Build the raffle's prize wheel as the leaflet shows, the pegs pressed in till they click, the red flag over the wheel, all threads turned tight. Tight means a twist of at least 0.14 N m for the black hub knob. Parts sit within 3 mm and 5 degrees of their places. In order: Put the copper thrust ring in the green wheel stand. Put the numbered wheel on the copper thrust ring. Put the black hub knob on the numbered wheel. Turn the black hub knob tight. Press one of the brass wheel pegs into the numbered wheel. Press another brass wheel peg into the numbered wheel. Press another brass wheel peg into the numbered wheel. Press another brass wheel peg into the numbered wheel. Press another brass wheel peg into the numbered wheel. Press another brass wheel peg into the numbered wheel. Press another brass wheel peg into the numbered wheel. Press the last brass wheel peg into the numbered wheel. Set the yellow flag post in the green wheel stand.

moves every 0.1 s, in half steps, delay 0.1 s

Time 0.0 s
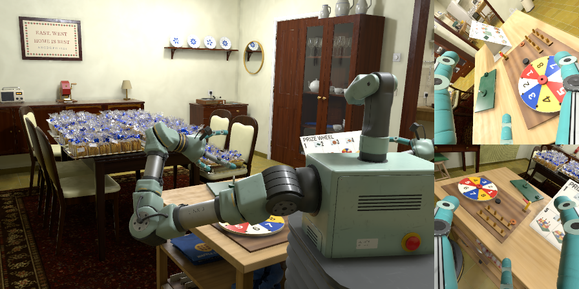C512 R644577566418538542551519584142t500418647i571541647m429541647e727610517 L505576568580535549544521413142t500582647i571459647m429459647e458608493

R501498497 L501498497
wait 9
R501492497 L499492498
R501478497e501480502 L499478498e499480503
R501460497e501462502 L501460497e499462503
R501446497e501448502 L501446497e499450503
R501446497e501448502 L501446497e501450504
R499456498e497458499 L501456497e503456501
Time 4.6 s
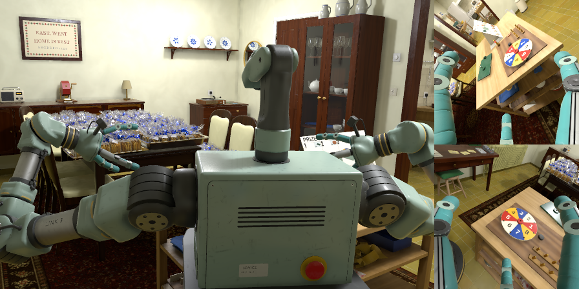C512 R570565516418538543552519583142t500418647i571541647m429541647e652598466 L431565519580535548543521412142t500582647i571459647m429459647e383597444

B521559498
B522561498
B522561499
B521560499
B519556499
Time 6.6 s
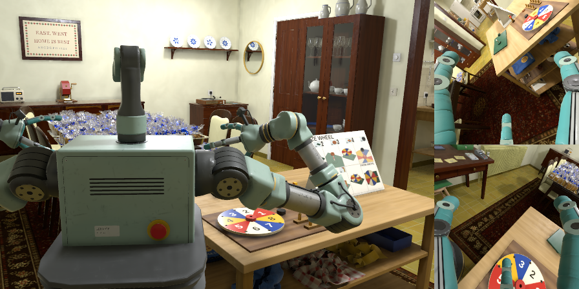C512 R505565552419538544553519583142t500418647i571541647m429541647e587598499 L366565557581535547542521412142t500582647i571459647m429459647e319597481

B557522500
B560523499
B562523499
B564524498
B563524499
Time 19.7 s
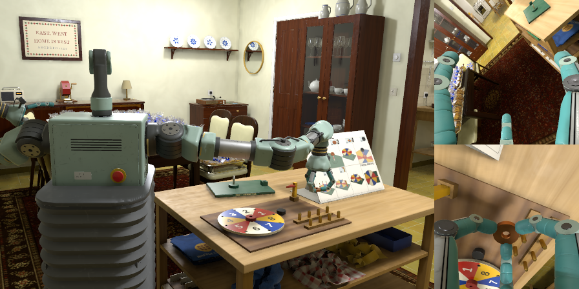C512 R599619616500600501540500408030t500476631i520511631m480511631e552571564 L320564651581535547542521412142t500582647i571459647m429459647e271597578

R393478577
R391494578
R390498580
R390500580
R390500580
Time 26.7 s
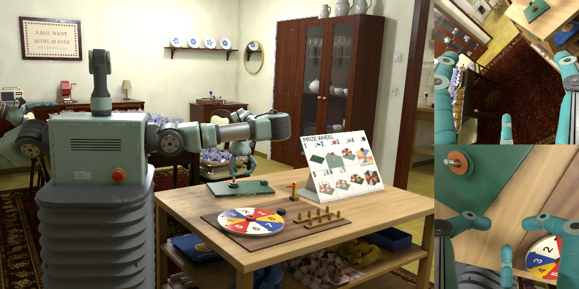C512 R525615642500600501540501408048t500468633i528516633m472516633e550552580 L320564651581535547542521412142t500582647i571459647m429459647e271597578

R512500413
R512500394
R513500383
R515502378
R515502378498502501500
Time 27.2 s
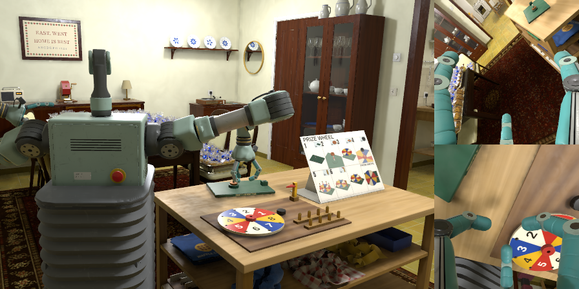C512 R528615620501600501541500409048t500468633i528516633m472516633e547533562 L320564651581535547542521412142t500582647i571459647m429459647e271597578

R515502378
R513504379
R514512381
R513524385e450482392
R512544401
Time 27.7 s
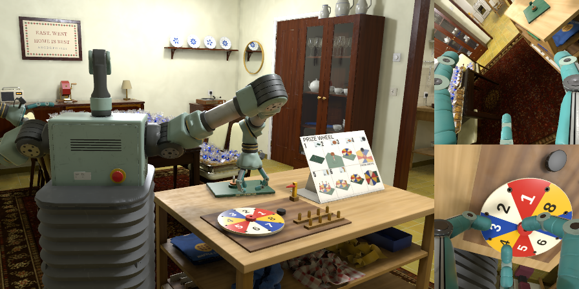C512 R532616592501600501540500408048t500468633i528516633m472516633e536520537 L320564651581535547542521412142t500582647i571459647m429459647e271597578

R509560421
R504568450e499516479
R500564475e513522500
R499550492
R498534501
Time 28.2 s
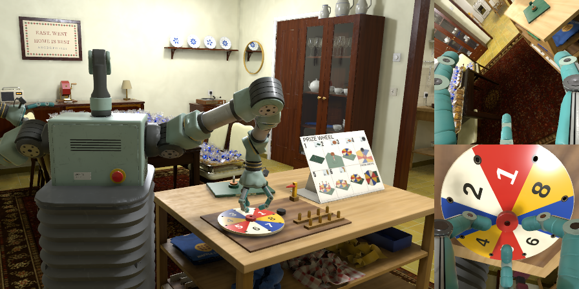C512 R534629577500600500540500408048t500468633i528516633m472516633e533522527 L320564651581535547542521412142t500582647i571459647m429459647e271597578

R497520503500500500500
hold
hold
hold
hold
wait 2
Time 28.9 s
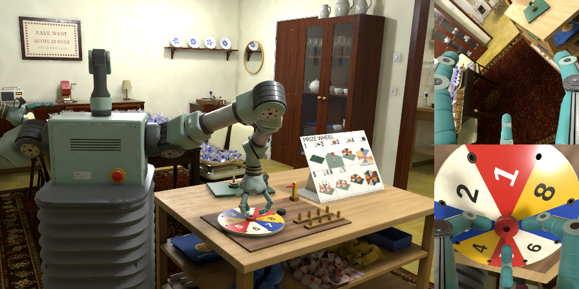C512 R534632577500600500540500408048t500468633i528516633m472516633e536525528 L320564651581535547542521412142t500582647i571459647m429459647e271597578

R497504503
hold
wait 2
R494508502
R494514500
R493520498
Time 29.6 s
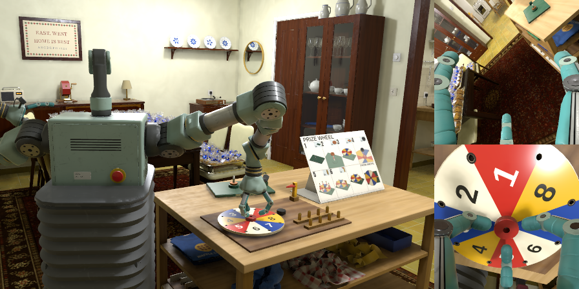C512 R534633577500600500540500408048t500468633i528516633m472516633e536525529 L320564651581535547542521412142t500582647i571459647m429459647e271597578

R496524499t500504500i497498500m503498500
R496522501i496498500m504498500
R497516503i495497500
Rt500506500i495497500m505497500
Rt500507500i495497500m500500499
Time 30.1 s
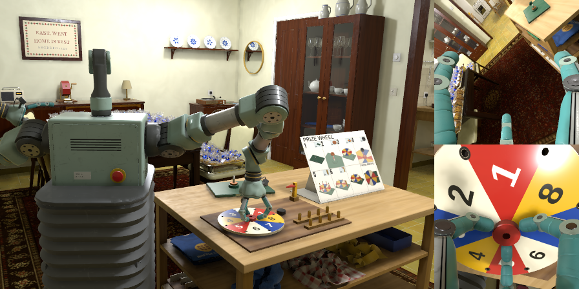C512 R534637577500600500540500408040t500472633i523514633m475515633e538528530 L320564651581535547542521412142t500582647i571459647m429459647e271597578

R497504503i495497499m500500499
Rt500501498i497498498m504498498
R496504501t500503497i493496496m509494496
R496500501t500505496i491494494m512493494
R496490501i491495495m511494495
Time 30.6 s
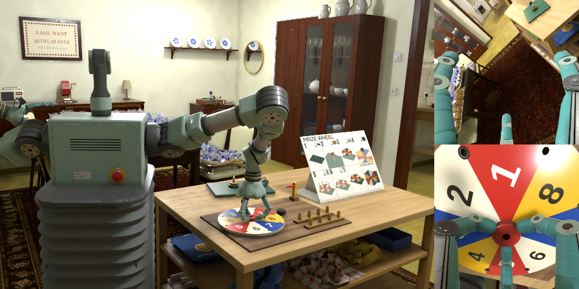C512 R534637577500600500540500408034t500475633i521512633m476513632e538528530 L320564651581535547542521412142t500582647i571459647m429459647e271597578

R494478502
R494454502t500507496i490495494
R495432504t500506497i491496495m509495496
R495410516500502500500i490496494m510494495
R491402535500504500500t500507496i489495494m511493494
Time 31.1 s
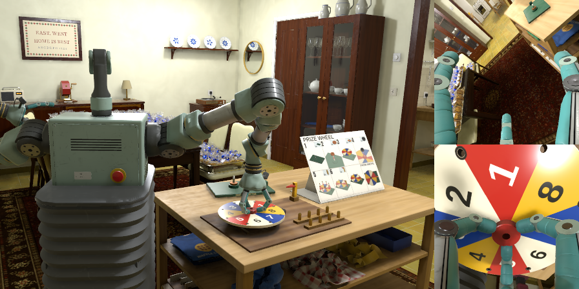C512 R534628577500600500540500408034t500475632i521511632m477513633e534522528 L320564651581535547542521412142t500582647i571459647m429459647e271597578

R485420568500508500500t500508495i488494493m512493493
R483448599498510501500t500509495i487494493m513492493e524500551
R480476621498510501500
R481490629500510500500
R479498630500510500500
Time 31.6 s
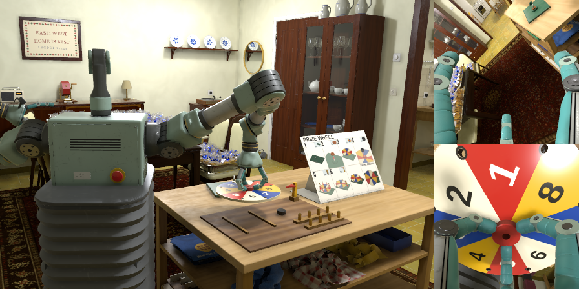C512 R532614596500600500534499406033t500476632i521511632m477513632e535517537 L320564651581535547542521412142t500582647i571459647m429459647e271597578

R478498628500510500500
R476500627500510500500
R478500628502510499500
R477500631502510499500
R478500628502508499500e525586591
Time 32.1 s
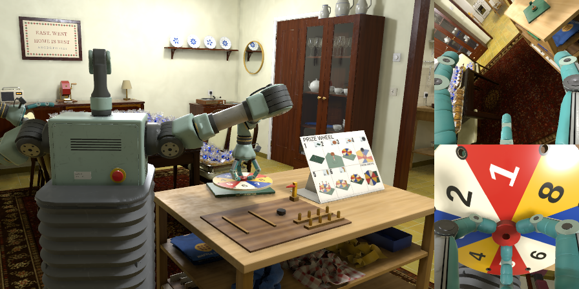C512 R528613624500600499526499403033t500476632i520511632m477513632e545528562 L320564651581535547542521412142t500582647i571459647m429459647e271597578

R479500611502506499500e518588578
R482500589503506501500e509566558
R487498572502506499500
R489496565502506499500
R488498570e478466554
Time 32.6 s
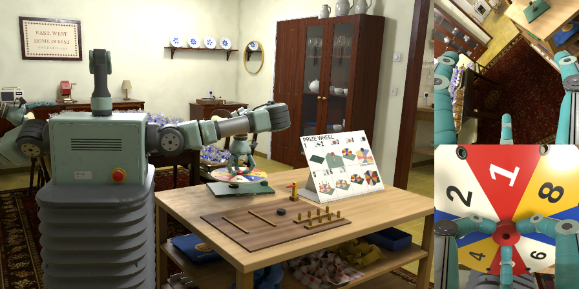C512 R525614645500600500521500402033t500476632i520511632m477513632e549544581 L320564651581535547542521412142t500582647i571459647m429459647e271597577

R487500580502506499500e469454564
R485502592502508499500
R486506600502508499500
R485510603502508499500
R488520589502508499500
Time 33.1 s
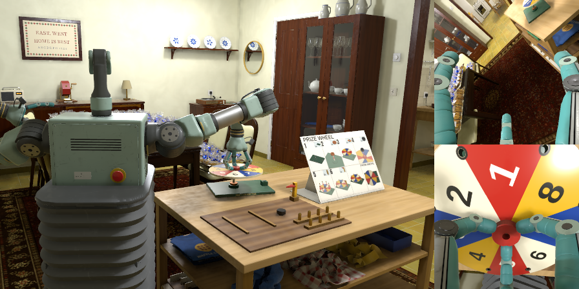C512 R523614664501600499516499401033t500476632i520511632m477513632e540534600 L320564651581535547542521412142t500582647i571459647m429459647e271597577

R489526567
R494530538503504501500
R498526518
hold
R499506503500500500500
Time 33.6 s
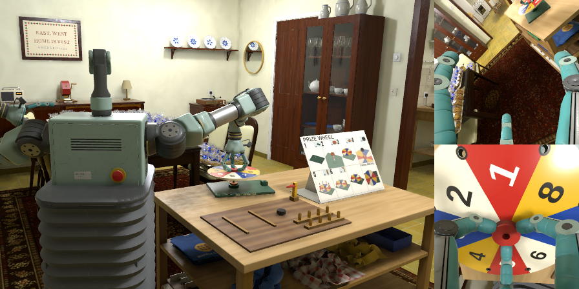C512 R521620675500600500513500401033t500476632i520511632m477513632e533534613 L320564651581535547542521412142t500582647i571459647m429459647e271597577

hold
hold
hold
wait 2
R500500500
hold
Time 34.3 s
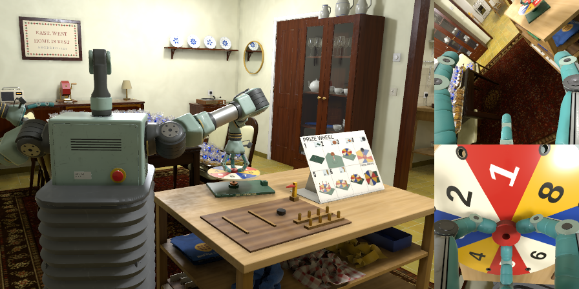C512 R521620675500600500513500401033t500476632i520511632m477513632e533535613 L320564651581535547542521412142t500582647i571459647m429459647e271597577

R500502500
hold
hold
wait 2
R498504501500502500500
R498506501503506501500
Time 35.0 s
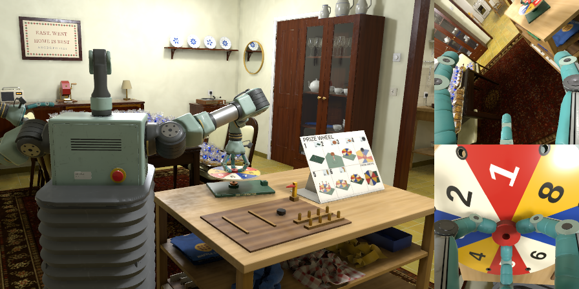C512 R522621675500600500512500401033t500476632i520511632m477513632e533535613 L320564651581535547542521412142t500582647i571459647m429459647e271597577

R498510501
R498512501
R498514501
R496514501
R497514503
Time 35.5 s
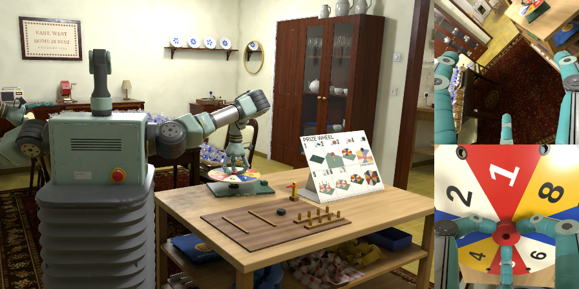C512 R522623675499600501510501401033t500476632i520511632m477513632e534536613 L320564651581535547542521412142t500582647i571459647m429459647e271597577

R497514503
R499514503
R498514501i487495493
R498514501
R498514501
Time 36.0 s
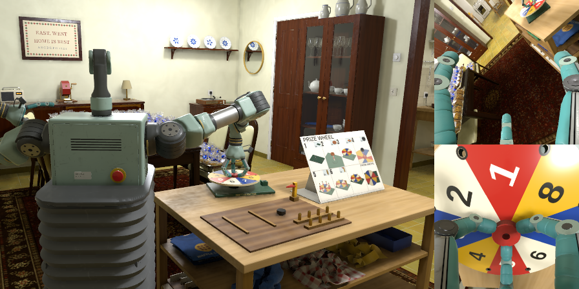C512 R522626675499600501510501401033t500476632i520512632m477513632e534537614 L320564651581535547542521412142t500582647i571459647m429459647e271597577

R497514503
R497514503
R497514503
R498514501
R498514501
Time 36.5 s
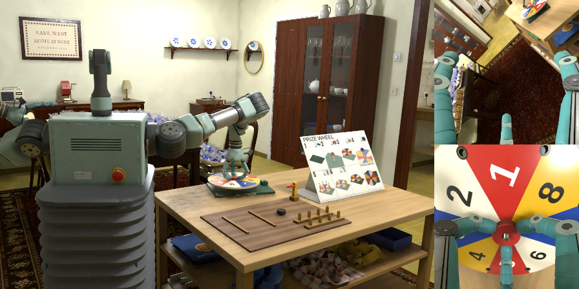C512 R522630675499600501510501401033t500476632i520512632m477513632e533539615 L320564651581535547542521412142t500582647i571459647m429459647e271597577

R498510501
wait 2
R498502501t500508495i489495494m512493493
Rt500504498i495498497m506497497
Rt500499500i500500501m500500501
R497500503t500498500i501501500m499501500
Rt500497500i502501500m498501500
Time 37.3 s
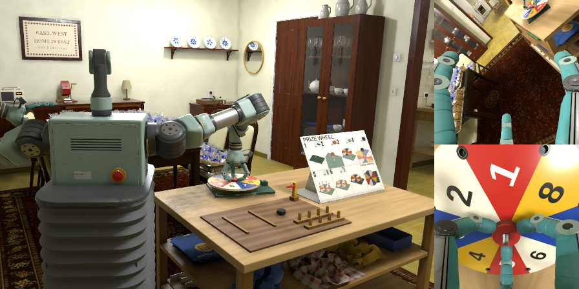C512 R522631675499600501510501401036t500474633i521512633m476514633e533540615 L320564651581535547542521412142t500582647i571459647m429459647e271597577

Rt500496499i503502499m497502499
Rt500495500i505503500m496502501
Rm497501500
R498502501m499500500
Ri501501500
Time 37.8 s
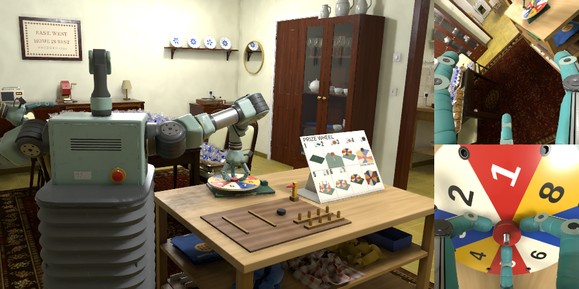C512 R522631675499600501510501401046t500469632i526515633m472516633e533540615 L320564651581535547542521412142t500582647i571459647m429459647e271597577

hold
R498490501
R498472501
R501448496500494500500e517486469
R508430487500484500500t500501500m501500500e522480454
R522432461500472500500i497498499m503499499e537486430
